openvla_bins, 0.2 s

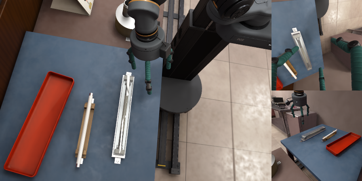R 53 -52 807, 11 54 83, 90 -41 15, 128. Camera 1754, 16 -33 -93

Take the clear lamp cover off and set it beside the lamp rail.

127 162 124 107 185 189 255
